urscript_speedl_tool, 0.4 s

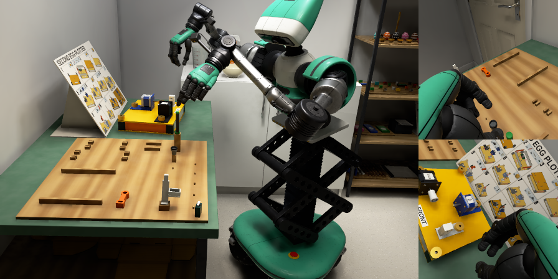R -104 326 1609, 0 100 0, -86 0 -51, 13, tips 15 33 124, 24 61 125, 6 61 125, -10 40 66, -21 39 59. L -69 348 1145, -49 87 -3, 25 17 95, 19, tips 15 -24 124, 15 -71 126, 7 -43 75, -10 -40 66, -22 -39 60. Base. Camera 1378, 1 38 92, 100 -3 0

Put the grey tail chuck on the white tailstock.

speedl(in_tool([0.000, 0.000, 0.000, 0.00, 0.00, 0.00]), a=5) # right
rq_move(220) # right
set_thumb([0.000, 0.000, 0.000]) # right
set_index([0.000, 0.000, 0.000]) # right
set_middle([0.000, 0.000, 0.000]) # right
set_ring([0.000, 0.000, 0.000]) # right
set_little([0.000, 0.000, 0.000]) # right
speedl(in_tool([-0.104, -0.096, 0.077, 0.04, 0.58, -0.65]), a=5) # left
rq_move(205) # left
set_thumb([0.000, 0.000, 0.000]) # left
set_index([0.000, 0.000, 0.000]) # left
set_middle([0.000, 0.000, 0.000]) # left
set_ring([0.000, 0.000, 0.000]) # left
set_little([0.000, 0.000, 0.000]) # left
set_base([0.000, 0.000, 0.000])
